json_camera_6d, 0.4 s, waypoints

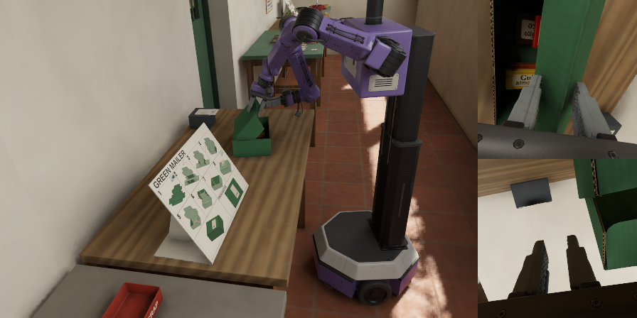R 146 -278 1827, -97 20 17, -6 47 -88, 25. L 69 -217 1653, -32 83 47, -95 -29 -13, 39. Base. Camera 781, -8 -87 -48
{"right": {"position": [0.146, -0.278, 1.827], "rotation": [0.254, 0.862, 0.439, -0.062, 0.468, -0.882], "gripper": 0.025}, "left": {"position": [0.069, -0.217, 1.653], "rotation": [-0.029, 0.484, -0.874, -0.948, -0.290, -0.130], "gripper": 0.039}, "base": [0.000, 0.000, 0.000]}

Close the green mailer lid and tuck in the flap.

{"right": {"position": [0.146, -0.279, 1.831], "rotation": [0.258, 0.859, 0.442, -0.054, 0.470, -0.881], "gripper": 0.025}, "left": {"position": [0.093, -0.186, 1.667], "rotation": [-0.028, 0.482, -0.875, -0.818, -0.515, -0.257], "gripper": 0.037}, "base": [0.000, 0.000, -0.001]}
